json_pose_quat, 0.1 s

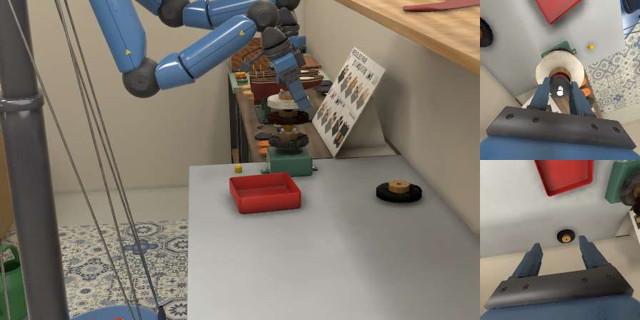R 539 -344 273, 38 -8 -92, 20 98 0, 72. L 598 -86 269, 0 0 -100, -65 76 0, 38. Base. Camera -56 -1913 682, 25 91 -32, 96 -28 -4
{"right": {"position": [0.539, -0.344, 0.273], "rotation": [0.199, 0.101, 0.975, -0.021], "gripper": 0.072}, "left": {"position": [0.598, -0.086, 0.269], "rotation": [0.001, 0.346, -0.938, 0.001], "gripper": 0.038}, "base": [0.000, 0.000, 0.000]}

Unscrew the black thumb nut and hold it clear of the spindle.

{"left": {"position": [0.598, -0.087, 0.269], "rotation": [0.001, 0.559, -0.829, 0.001], "gripper": 0.028}}
